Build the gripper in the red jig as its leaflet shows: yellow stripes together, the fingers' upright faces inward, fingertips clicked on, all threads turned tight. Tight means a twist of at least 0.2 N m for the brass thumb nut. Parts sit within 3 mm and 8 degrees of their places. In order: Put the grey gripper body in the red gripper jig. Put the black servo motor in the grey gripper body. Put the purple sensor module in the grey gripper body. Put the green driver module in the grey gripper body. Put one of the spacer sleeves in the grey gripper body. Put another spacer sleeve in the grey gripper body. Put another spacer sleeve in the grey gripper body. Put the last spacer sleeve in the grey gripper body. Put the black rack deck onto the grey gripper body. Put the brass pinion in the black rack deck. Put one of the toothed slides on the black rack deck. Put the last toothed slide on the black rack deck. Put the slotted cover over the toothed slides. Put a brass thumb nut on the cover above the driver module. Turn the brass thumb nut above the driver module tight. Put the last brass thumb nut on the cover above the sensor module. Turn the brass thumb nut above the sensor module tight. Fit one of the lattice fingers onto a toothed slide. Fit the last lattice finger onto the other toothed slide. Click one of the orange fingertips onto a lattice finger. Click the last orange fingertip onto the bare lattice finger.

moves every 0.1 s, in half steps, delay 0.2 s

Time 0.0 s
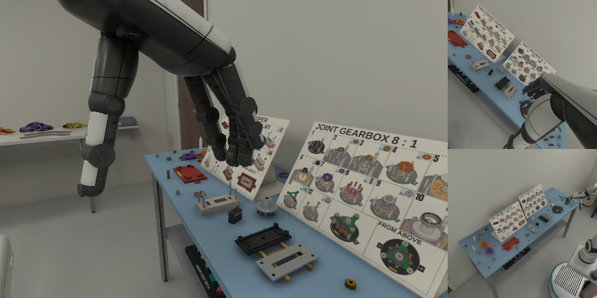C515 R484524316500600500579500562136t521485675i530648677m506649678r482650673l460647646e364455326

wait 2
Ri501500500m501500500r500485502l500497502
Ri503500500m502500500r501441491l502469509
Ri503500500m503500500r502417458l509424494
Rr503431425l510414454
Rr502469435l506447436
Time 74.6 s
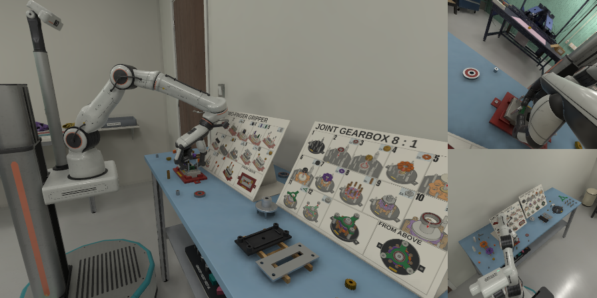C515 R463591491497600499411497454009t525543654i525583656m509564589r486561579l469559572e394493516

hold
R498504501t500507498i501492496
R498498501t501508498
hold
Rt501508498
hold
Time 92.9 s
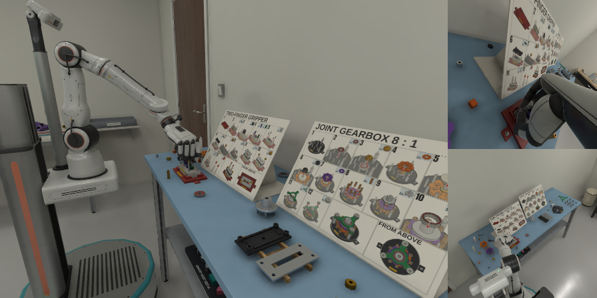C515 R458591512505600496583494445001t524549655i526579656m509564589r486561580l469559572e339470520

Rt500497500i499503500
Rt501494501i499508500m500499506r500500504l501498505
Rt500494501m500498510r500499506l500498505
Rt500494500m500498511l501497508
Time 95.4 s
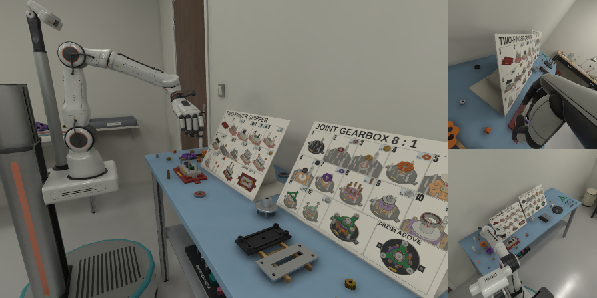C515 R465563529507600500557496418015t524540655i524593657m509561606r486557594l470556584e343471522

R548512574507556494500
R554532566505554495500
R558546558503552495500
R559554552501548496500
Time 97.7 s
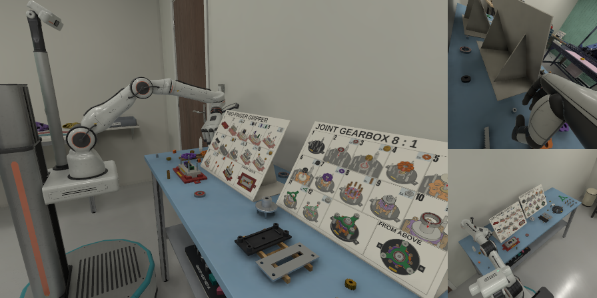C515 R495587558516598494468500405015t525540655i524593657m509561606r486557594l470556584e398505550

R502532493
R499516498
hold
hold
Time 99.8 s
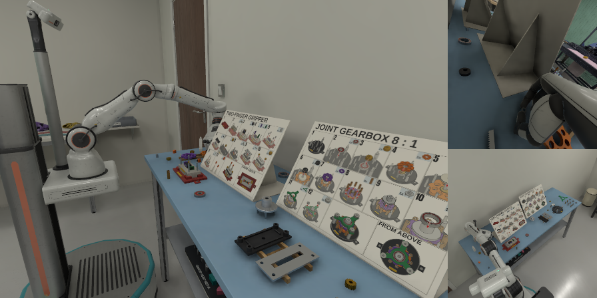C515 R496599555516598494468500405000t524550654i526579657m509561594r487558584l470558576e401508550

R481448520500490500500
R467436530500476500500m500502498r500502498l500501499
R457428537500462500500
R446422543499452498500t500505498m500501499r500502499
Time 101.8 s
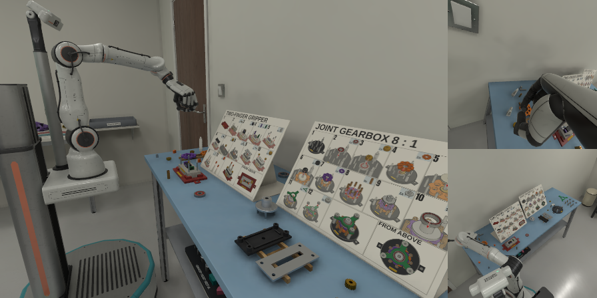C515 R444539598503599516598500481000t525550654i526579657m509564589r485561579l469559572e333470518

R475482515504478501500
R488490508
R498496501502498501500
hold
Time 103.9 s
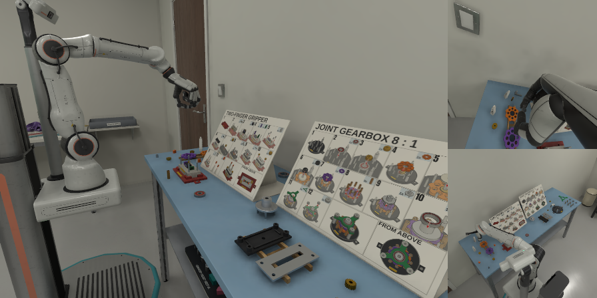C515 R455533564499598518600500507000t525550654i526579657m509564589r485561579l469559572e350471470

B500428500
B500429500
B500428500
B500428500
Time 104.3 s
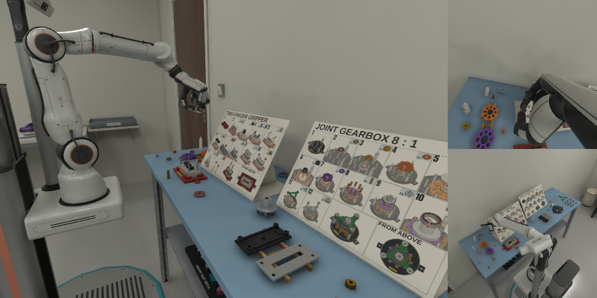C515 R469533536499598518600500507000t525550654i526579657m509564589r485561579l469559572e364471442

B500429500
B500431499
B500433499
B500435500
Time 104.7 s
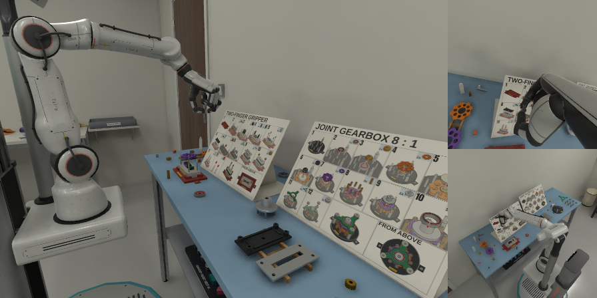C515 R483533509499598518600500507000t525550654i526579657m509564589r485561579l469559572e377471415

B500439500
B500445500
B500449500
B500455500
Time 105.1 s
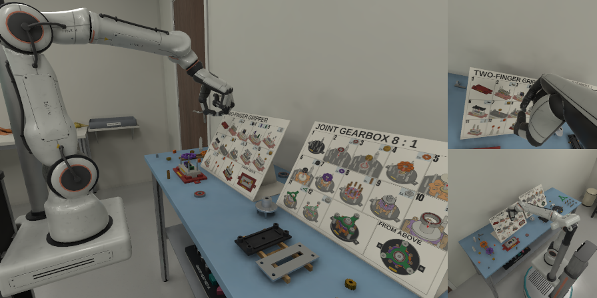C515 R495533487499598518600500507000t525550654i526579657m509564589r485561579l469559572e387471396

B500460500
B500466500
B500473500
B500479500
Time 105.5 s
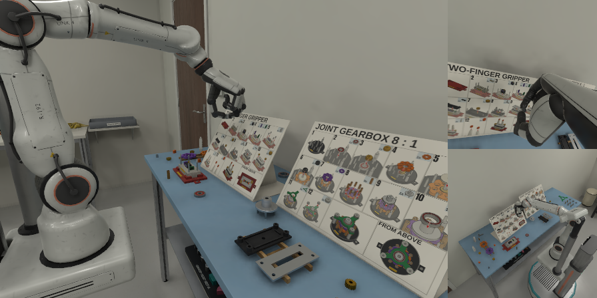C515 R504533469499598518600500507000t525550654i526579657m509564589r485561579l469559572e396471378

B500486500
Rt500504499i501493496
hold
hold
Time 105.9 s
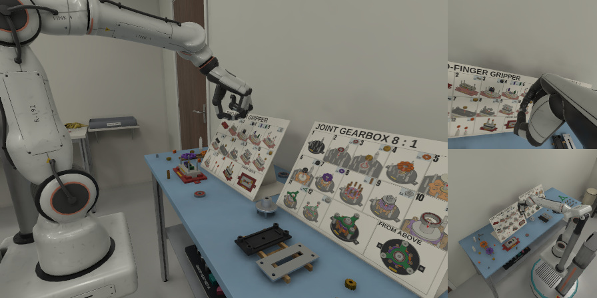C515 R508533460499598518600500507000t525550654i526579657m509564589r485561579l469559572e400471370

hold
hold
hold
hold
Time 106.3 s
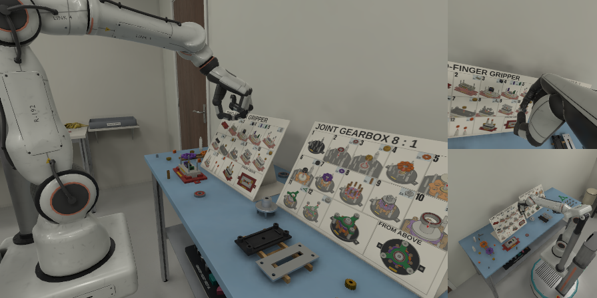C515 R508533460499598518600500507001t524549655i526578656m509564589r485561579l469559572e400471370

hold
R491504507500492500500
R482512516500480500500
R468522526501468502500
R459528537501458502500
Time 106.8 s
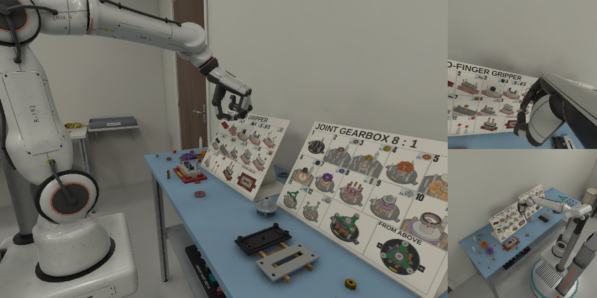C515 R507534461498598518599500511001t524549655i526578656m509564589r485561579l469559572e400471369

R451534545500450500500
R445542549501444502500
R441546550502442501500
R441550550502444501500
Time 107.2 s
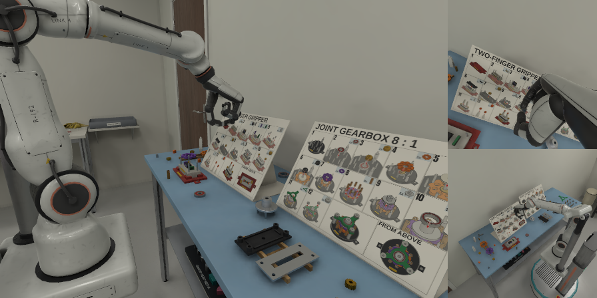C515 R495542471491599514588501548001t524549655i526578656m509564589r485561579l469559572e400471369

R439554549502446501500
R441562548504446501500t501505498
R442568544506448500500
R444574539506452500500
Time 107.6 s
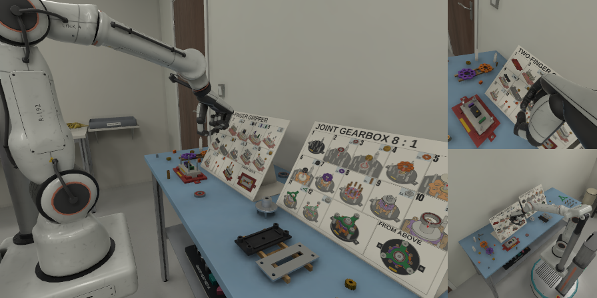C515 R482554481487599509561501579001t524549655i526578656m509564589r485561579l469559572e404470373

R455572532506460500500
R465568524505470503500
R479556512505482503500
R492540502
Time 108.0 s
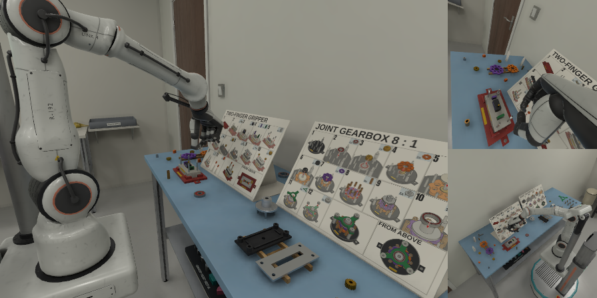C515 R473568488485599506537500593001t525549655i526578656m509564589r485561579l469559572e409470378

R498522499
hold
R499500498
hold
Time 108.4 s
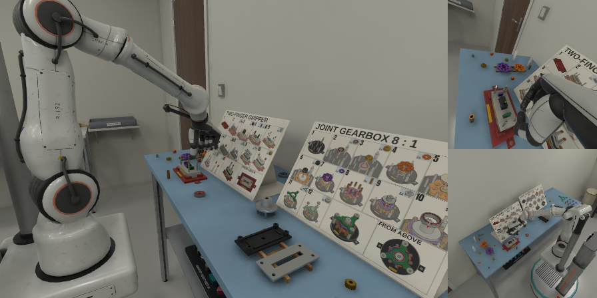C515 R471576489484598507532499595001t525549655i526578656m509564589r485561579l469559572e412471382

hold
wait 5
R499498496499500498500
R500500494501500498500
R500502492501500498500
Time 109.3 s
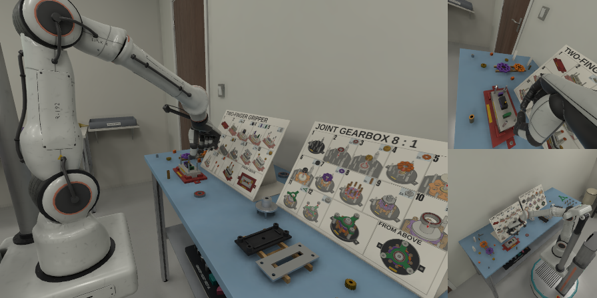C515 R471576489484598507532498595001t525549655i526578656m509564589r485561579l469559572e412471382

R498504494501500498500
R499506496
R499506496
R499504498
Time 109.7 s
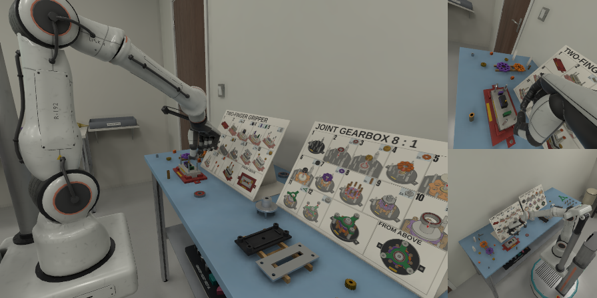C515 R471577488486599508532497595001t525549655i526578656m509564589r485561579l469559572e411471381

R499502498
R499502498
R501504498
R501504498
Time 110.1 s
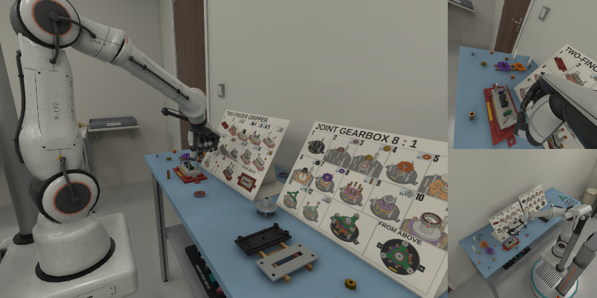C515 R471578488486599508532497595001t525549655i526578656m509564589r485561579l469559572e412471381

R499504498
R499504498
R499506498
R499506498
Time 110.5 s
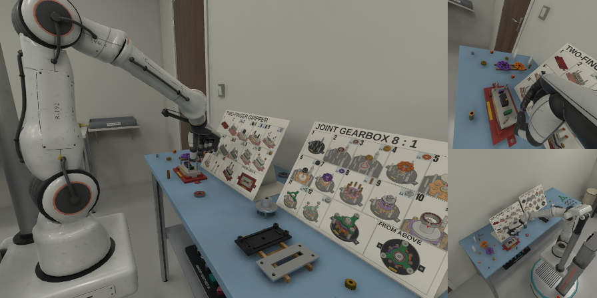C515 R471579488486599508532497595001t525549655i526578656m509564589r485561579l469559572e412471381

R499504498
R499502498
R499502498
R499504498
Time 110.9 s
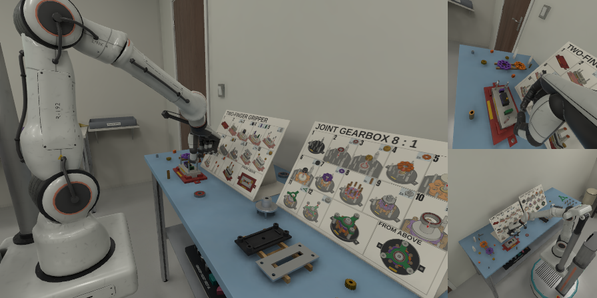C515 R471580488486599508532497595001t525549655i526578656m509564589r485561579l469559572e413471382

R499506498
R499508498
R499508498
R499508498
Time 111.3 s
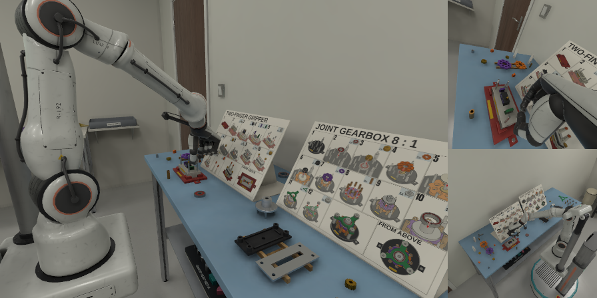C515 R471582488486599508532497595001t525549655i526578656m509564589r485561579l469559572e413471382

R501510498
R501510498
R499510498
R499508498
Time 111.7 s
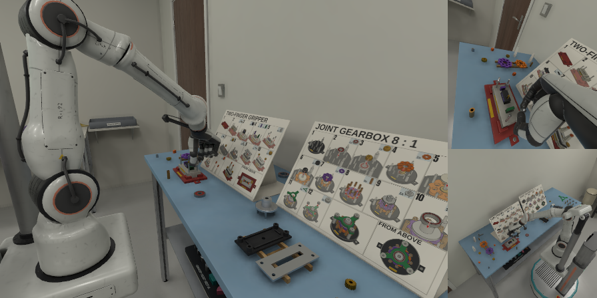C515 R471584488486599508532497595001t525549655i526578656m509564589r485561579l469559572e414471383

R499510498
R499510498
R499510498
R499510498
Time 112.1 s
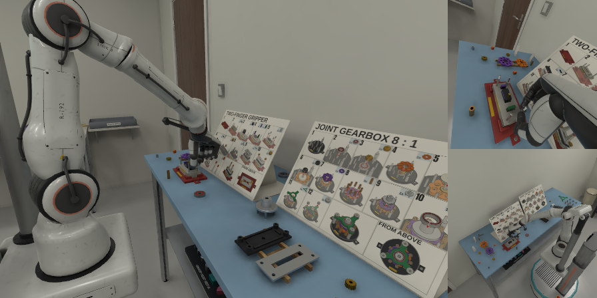C515 R471587488486599508532497595001t525549655i526578656m509564589r485561579l469559572e415471384

R499510498
R499508498
R499506498
R499504498
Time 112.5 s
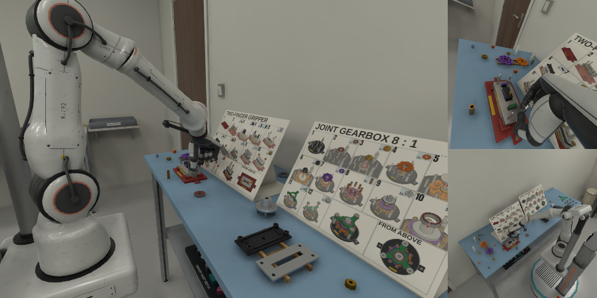C515 R471589488486599508532497595001t525549655i526578656m509564589r485561579l469559572e416471385

R499504498
R499502498
R499502498
R499502498
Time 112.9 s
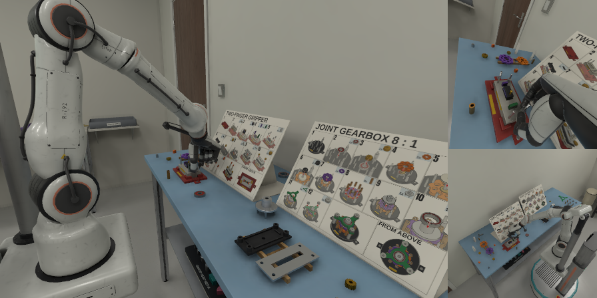C515 R471590488486599508532497595001t525549655i526578656m509564589r485561579l469559572e416471386

hold
Rt500506498
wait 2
Rt501503499i501496498
Rt501500500i500499500
Rt500499500i500501500
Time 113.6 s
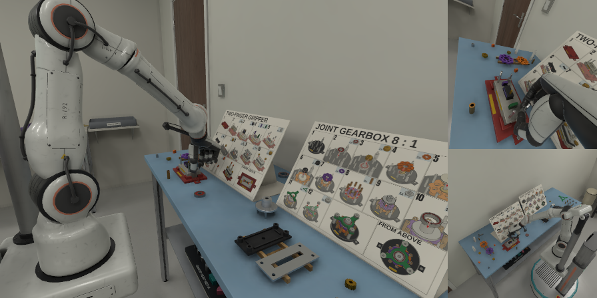C515 R471591488486599508532497595000t525549654i526578656m509564589r485561579l469559572e416471386

Rt500498500i500502500
Rt500497500i500502499
Rt500496500i500503499
Rt500493501i499508500m500499506r500498505l501498503
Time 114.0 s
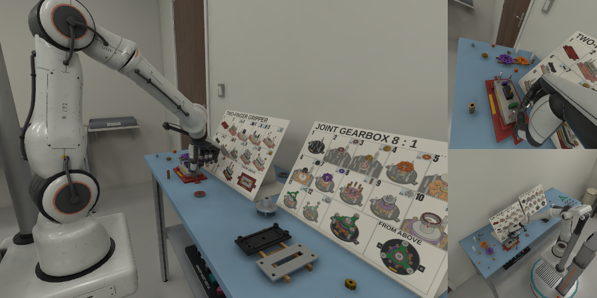C515 R471591488486599508532497595002t525548654i526580657m509564589r485561579l469559572e416471386

Rt499493501m500499508l501497505
Rt499494501m500500508r500497509l501497508
Rt499496501m500500508r500499506
Rm500499507r500500505l500500504
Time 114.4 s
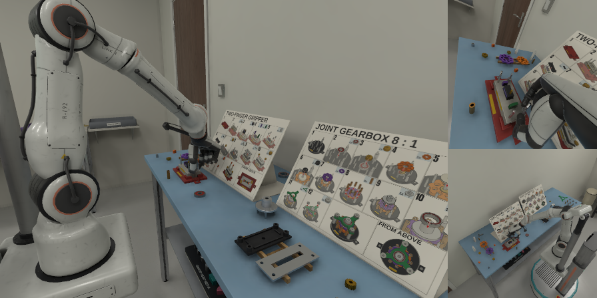C515 R471591488486599508532497595012t525542654i525588656m509563596r485559584l469557576e416471386

Rm500498505r500500503l501500502
Rt500500501m500500503r500500503l501500503
Rt500501501m500500502
Rr500499502l500500502
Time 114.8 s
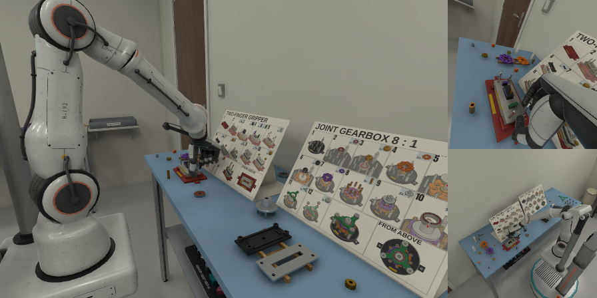C515 R471591488486599508532497595014t524540654i525589656m509561604r486558591l470556582e417471386

R499494498t500501501
R499482498t500502500r500499501
R499466498
R499450498t500503499
R499442498t500499499i499504500
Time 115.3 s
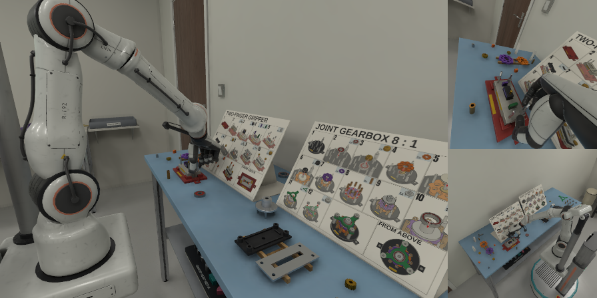C515 R471589488486599508532497595013t524541655i525589656m509561605r486557593l469556585e416471385

R499438498
R493442506t500498500
R483444521498498501500
R465444545498496501500
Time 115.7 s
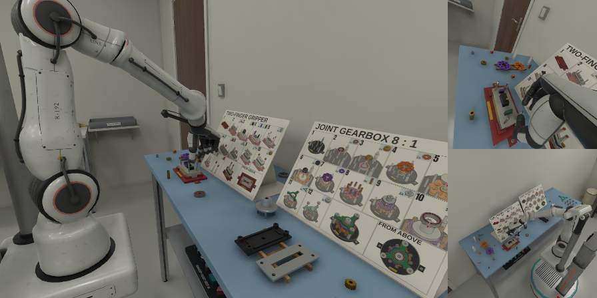C515 R471578488486599508532497595014t524541654i524592657m509562605r486557593l469556585e411470381

R445448570499494502500
R431458586499492504500
R423466593499492504500
R419476596501490504500
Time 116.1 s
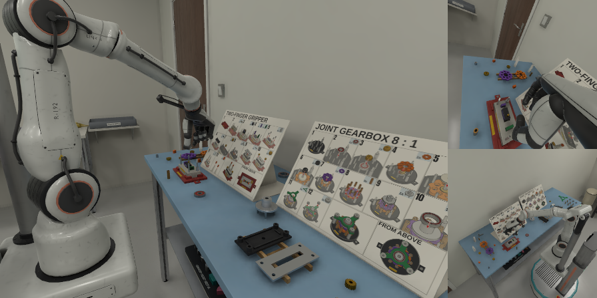C515 R463566498485599507530498595015t524541654i524593657m509562605r486557593l469556585e410470380

R419486596502488501500
R420500598502486501500
R418514600502486501500
R422528599502488501500
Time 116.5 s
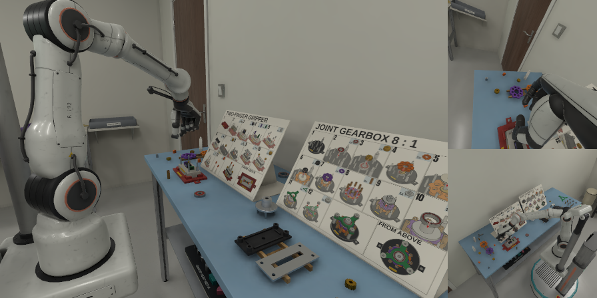C515 R444561521483599504521500598015t524541654i524593657m509562605r486557593l469556585e415472394

R424536597502490501500
R426540598504490501500
R427544596504490501500
R434548583504492501500
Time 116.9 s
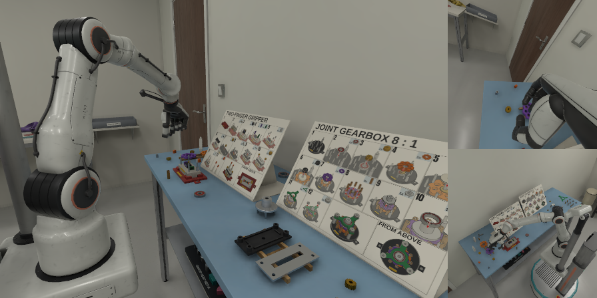C515 R429566540483599501513501599015t524541654i524593657m509562605r486557593l469556585e416477408

R443552570504494501500
R460546549
R474540526504498501500
R486526508
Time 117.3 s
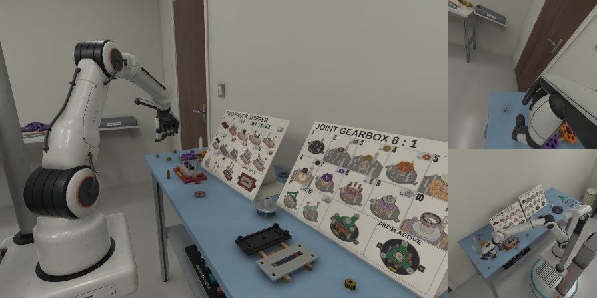C515 R413578560483599500506501600015t524541654i524593657m509562605r486557593l469556585e414487428

R496514501
hold
hold
hold
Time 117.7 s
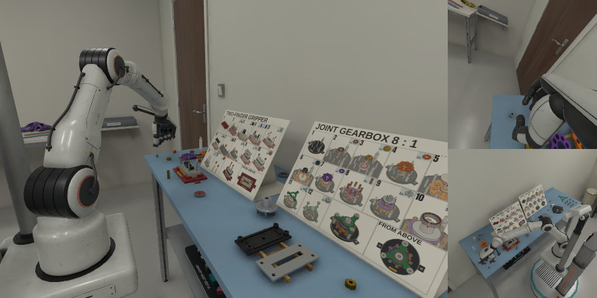C515 R410583563483599501505500600015t524541654i524593657m509562605r486557593l469556585e414488430

hold
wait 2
R501496496
hold
hold
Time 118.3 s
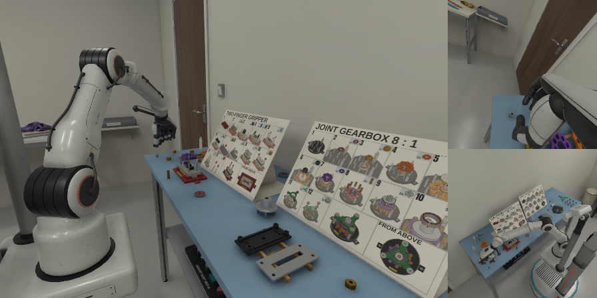C515 R410583563483599501505500600015t524541654i524593657m509562605r486557593l469556585e414488430

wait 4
R494518500
R488538503
R484558502498500501500
R484564501
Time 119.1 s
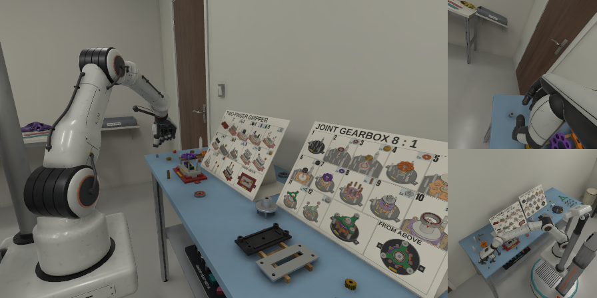C515 R410586563483599501505500600015t524541654i524593657m509562605r486557593l469556585e413489431

R487554499
R493536498
R499516498
hold
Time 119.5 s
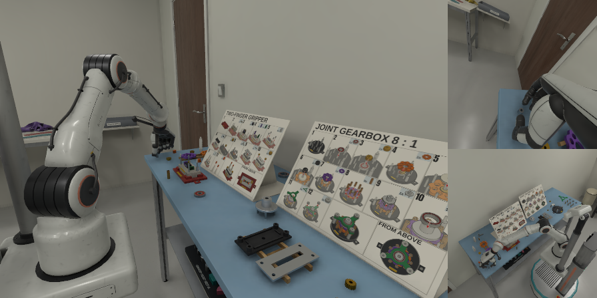C515 R407597563483599500505501600015t524541654i524593657m509562605r486557593l469556585e413492435

hold
Rt500504500i500497500
Rt500510500i501492500
Rt500512500i501488500
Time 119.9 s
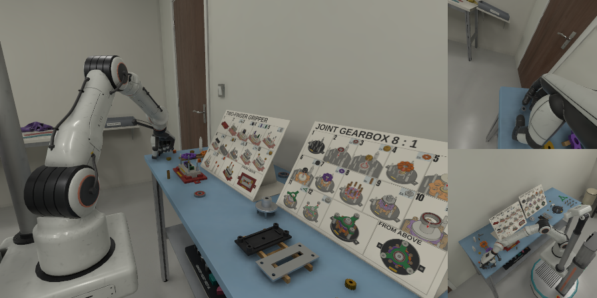C515 R407599563483599500505500600015t524541654i524593656m509562605r486557593l469556585e413493435

Rt500500499i500499499
Rt501500498i501498498m500500498r500500498l501500498
Rt500498500i500496500m499500500r500500501l501500500
Rt500502501i500496501r500500501
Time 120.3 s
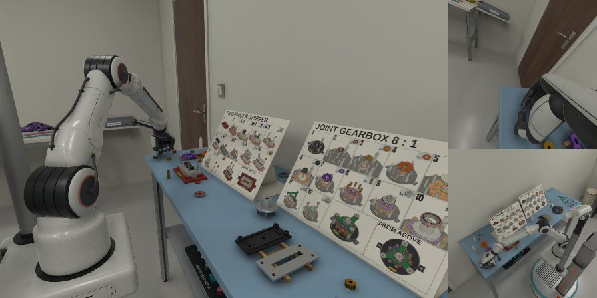C515 R407599563483599501506500600004t524548654i525586656m509562605r486557593l470556584e413493435

Rt500503501i500496501l500500501
Rt500505501
Rt500501500i500499500m500501501
Rt500501499i500497498m500501500r500500499l500500499
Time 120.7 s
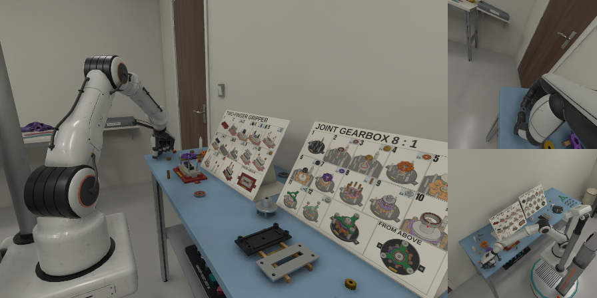C515 R407599563483599501506500600000t524550655i526582657m509561604r486557594l470556585e413493435

Rt501503498i501494497m500500496r500500496l501500496
Rt501505497i501493496l501501496
Ri501494497m500500495r500500496l501501496
Rt501506497i501494497m500500495r500500496l501501496
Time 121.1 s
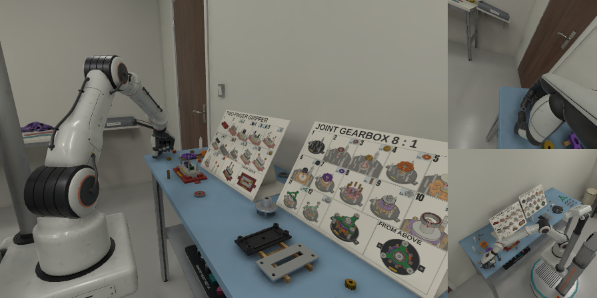C515 R407599563483599501506500600000t525551654i526580656m509561601r486557590l470556581e413493435

Ri501494498r500501496
Rm500500496r500501496l500501497
R499496498m500500496r500501496l500501497
R501484498
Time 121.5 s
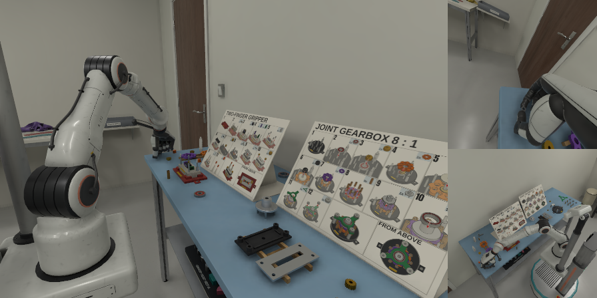C515 R407599563483599501506500600000t525551654i526580656m509561597r486557586l470557578e413493435

R503468497m500500496r500501496l500501497
R509456493500504500500
R514452490500510500500m500501497r500501497l500501498
R525446478496524501500i501494497m500502498r499502498
